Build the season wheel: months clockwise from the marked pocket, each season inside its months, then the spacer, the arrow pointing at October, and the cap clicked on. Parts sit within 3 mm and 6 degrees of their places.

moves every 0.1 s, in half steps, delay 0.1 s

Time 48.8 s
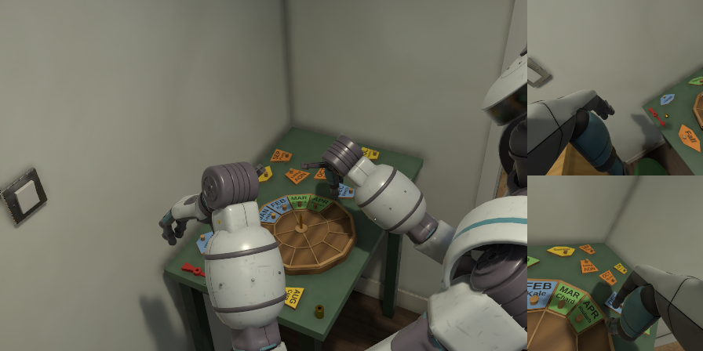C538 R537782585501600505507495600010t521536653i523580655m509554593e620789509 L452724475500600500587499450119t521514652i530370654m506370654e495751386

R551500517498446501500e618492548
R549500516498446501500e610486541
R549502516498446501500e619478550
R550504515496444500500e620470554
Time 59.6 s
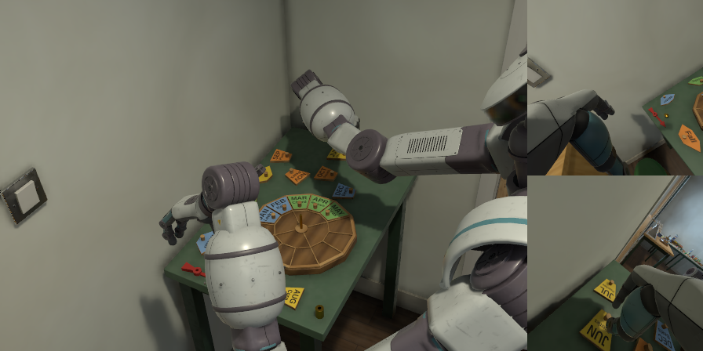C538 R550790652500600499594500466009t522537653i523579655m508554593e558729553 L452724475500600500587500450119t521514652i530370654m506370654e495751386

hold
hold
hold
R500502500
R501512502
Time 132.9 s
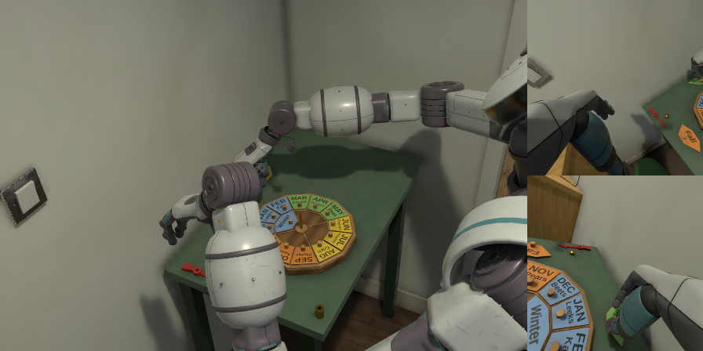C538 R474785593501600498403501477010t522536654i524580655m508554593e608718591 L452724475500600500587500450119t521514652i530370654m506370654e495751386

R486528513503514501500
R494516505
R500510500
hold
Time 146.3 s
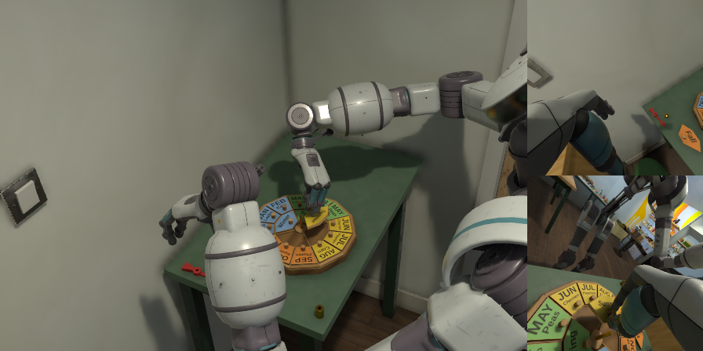C538 R516777557483596480536487408000t521543653i524571655m509556579e620714595 L452724475500600499587499450119t521514652i530370654m506370654e495751386

R501542497501484497500
R499524498
R500510500t503511497i502490497
Rt502507498i501494498
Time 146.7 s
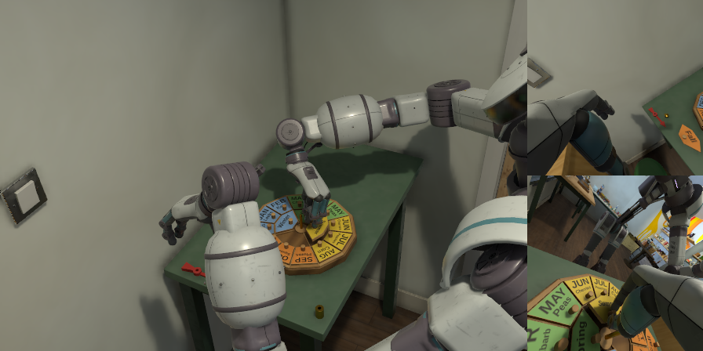C538 R516785557487597478548486413000t521543653i524571655m509556579e614718593 L452724475500600500587500450119t521514652i530370654m506370654e495751386

Rt502505499i501496499
hold
hold
R497506499499504498500i500494498m500500501
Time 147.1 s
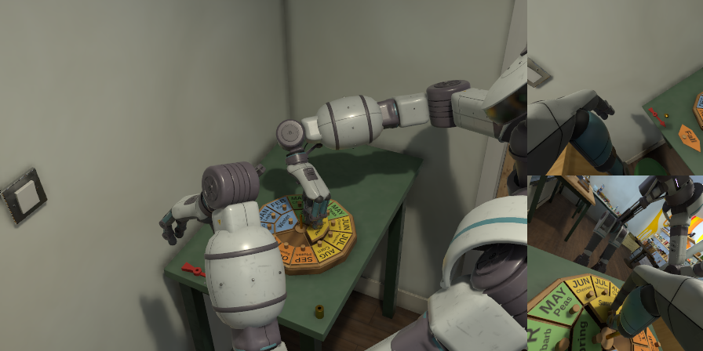C538 R517786557487597478548487413001t522543653i525572655m509556579e614718593 L452724475500600500587500450119t521514652i530370654m506370654e495751386

R496512500499506498500
R497514499
R498510501500502500500
R498506501
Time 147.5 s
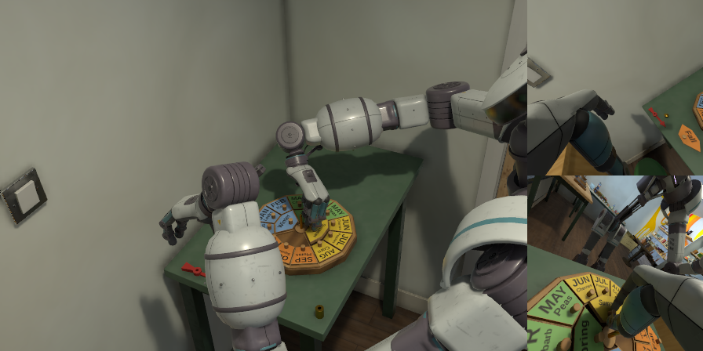C538 R516788556488597478545486412001t522542653i524572655m509556580e614719592 L452724475500600500587499450119t521514652i530370654m506370654e495751386

R497502503501500502500
R498502501502500505500
R502502499505500511500t501504499i501496499
R505504498508500514500t500502500i500499500
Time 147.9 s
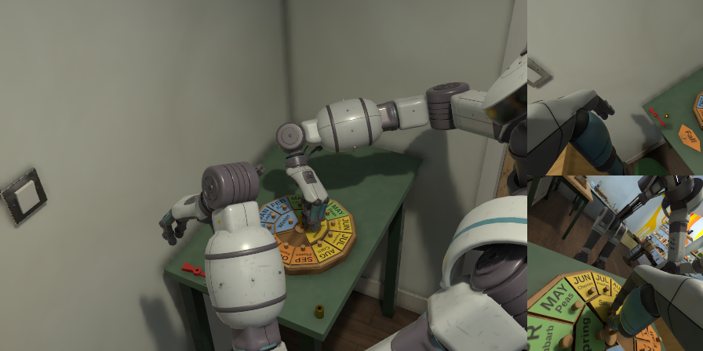C538 R515789557486597479545487412001t522542653i524572655m509556580e614720592 L452724475500600500587500450119t521514652i530370654m506370654e495751386

R507506497508500514500t500499500i500501500
R505506498504500509500
R501504497502500504500t500499500
R499502498t500499500i500501500
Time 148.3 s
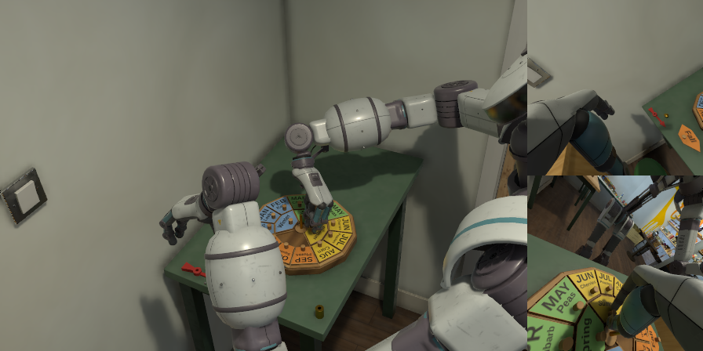C538 R516790557478596484546496411003t522541653i524573655m509556580e619719593 L452724475500600500587500450119t521514652i530370654m506370654e495751386

Rt500497500i499504500
Rt500495500i499508500m500500502
Rt500496500i499509500m500501505
Rt500499500i499507500m500499508
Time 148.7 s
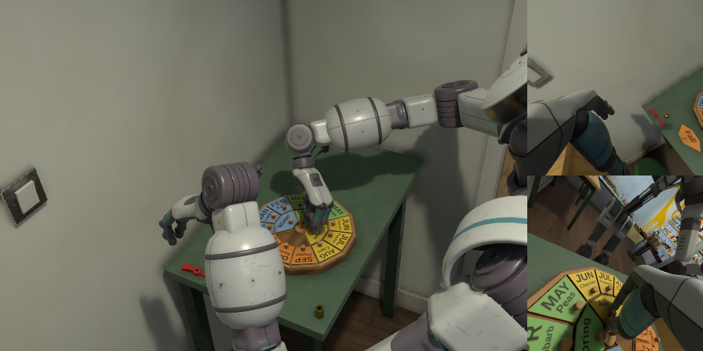C538 R516790556477596484546496411007t522538653i524576655m509556580e619719593 L452724475500600500587499450119t521514652i530370654m506370654e495751386

R500498500i499504500m500499504
R500484500m500498506
R500466500i500499500m500499505e501480508
R498438501502496499500i500497500
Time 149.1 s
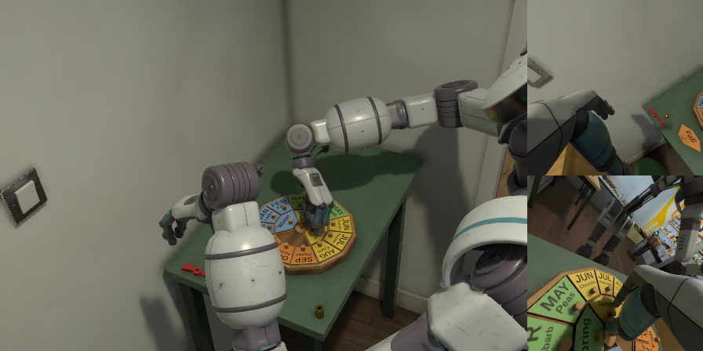C538 R516789556477596484546496411011t522537653i523583655m509554588e620719593 L452724475500600500587499450119t521514652i530370654m506370654e495751386

R497414497503492497500m500501502
R490400493504484494500m500501502
R483402486506480493500i500499500e450462505
R472418475506478493500e436468498
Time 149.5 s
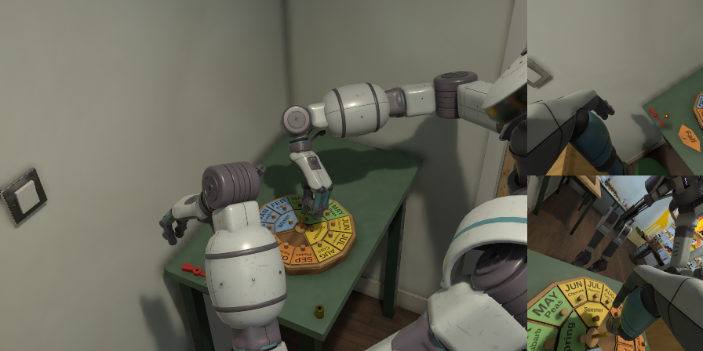C538 R516772556480597485551497414010t522537653i523580655m509554592e617712595 L452724475500600500587500450119t521514652i530370654m506370654e495751386

R458442464506480493500e424480486
R440470450506480493500e406492472
R428490436506480493500e390498459
R422502428506478493500e381500450
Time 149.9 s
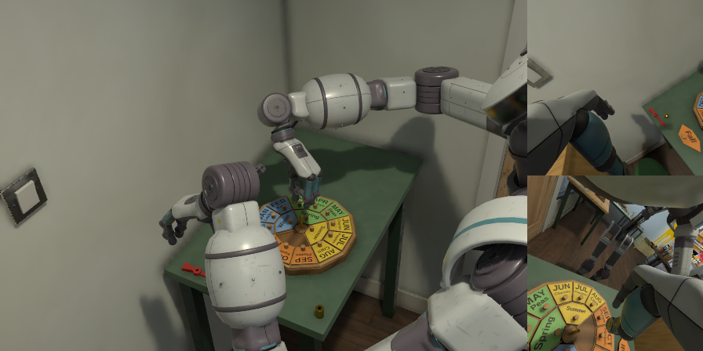C538 R507759549486598486564498423010t522537653i523580655m509555593e601707593 L452724475500600500587500450119t521514652i530370654m506370654e495751386

R416500426508476494500e381490444
R416498426509476496500e380466442
R418502425509476496500e384458436
R422516428509476496500e389454429
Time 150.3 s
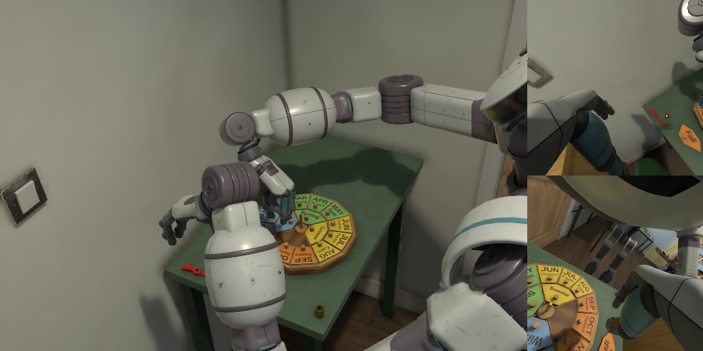C538 R490760533494599489576497435010t522537653i523580655m509555593e575705581 L452724475500600499587499450119t521514652i530370654m506370654e495751386

R429536433510476498500e399474420
R439560446510478498500e418502420
R453582459510478498500e434524422
R471600474508478499500e452534432
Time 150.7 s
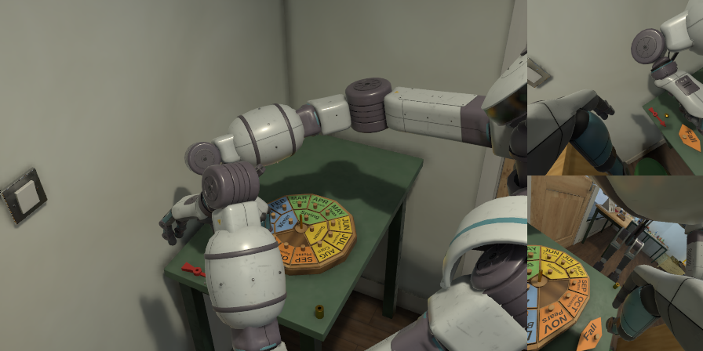C538 R477764521498600493585499447010t522537653i523580655m509555593e554699565 L452724475500600499587500450119t521514652i530370654m506370654e495751386

R482596484509480500500e467532445
R494580492506486499500e481530462
R498558496503492501500e492524477
R500534500
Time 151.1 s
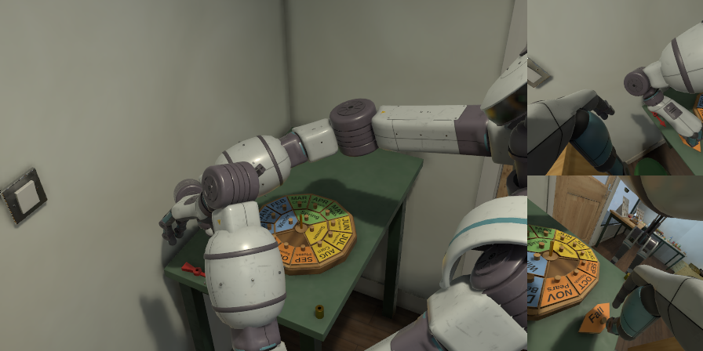C538 R471784516501600499592499461010t522537653i523580655m509555593e545706552 L452724475500600500587499450119t521514652i530370654m506370654e495751386

R500520500
R503512501
hold
R500500500
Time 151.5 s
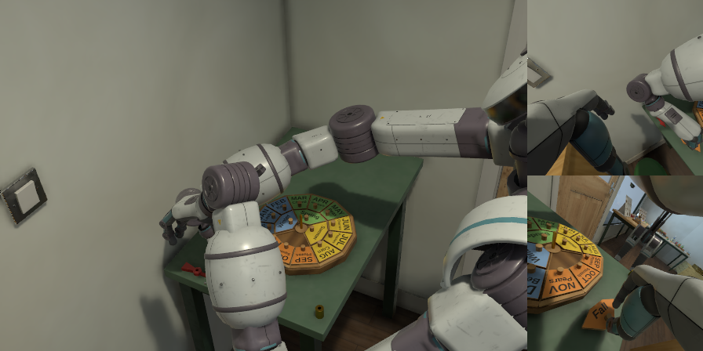C538 R471791516500600500593500463010t522537653i523580655m509555593e545709550 L452724475500600500587499450119t521514652i530370654m506370654e495751386

hold
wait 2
R500510500
R500520500t500502500i500499500
R500526500t500505500i501496500
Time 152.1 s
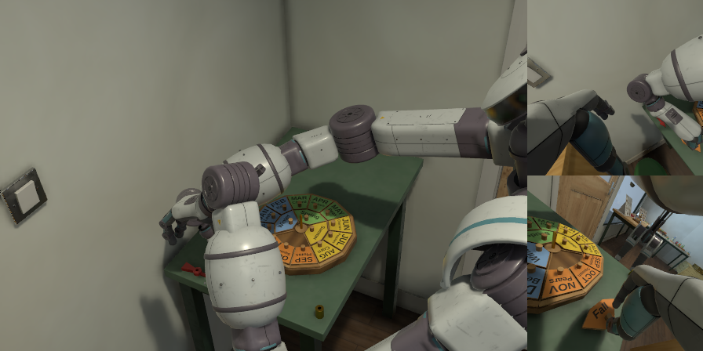C538 R471792516500600500593500463010t522537653i523580655m509555593e545709550 L452724475500600500587500450119t521514652i530370654m506370654e495751386

R498522501
R500514500t500505500i501496500
R500508500t500505500i500496500
Rt500502500i500496500
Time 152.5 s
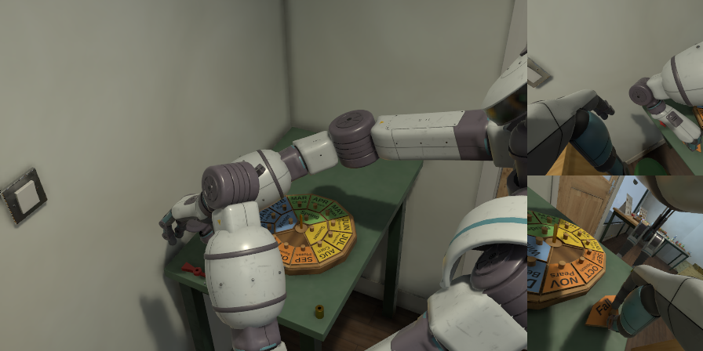C538 R471796516500600500593500463003t522542653i524576655m509555593e545711548 L452724475500600500587500450119t521514652i530370654m506370654e495751386

Rt500499500i500495500
Rt500502499i500499500
Rt501509497i501495498m500500498
R500502500t501514496i502490496m500499496
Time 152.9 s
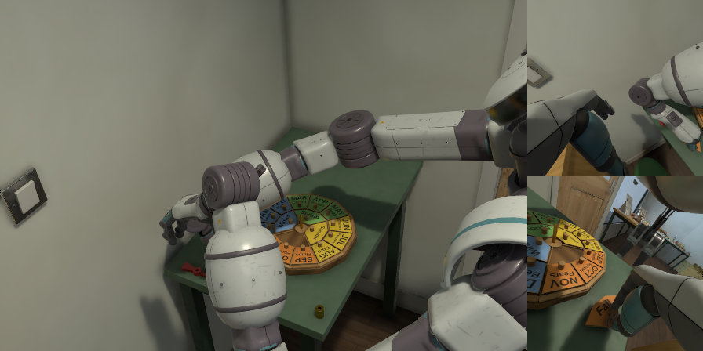C538 R471796516500600500593500463001t522542653i524573655m509555593e545711548 L452724475500600500587500450119t521514652i530370654m506370654e495751386

R501490502500502500500t501516495i502487495
R502474504500508500500i502488496m500500496
R505456506500522500500m500500496
R511450510499538498500t502514496m500500496e527484545
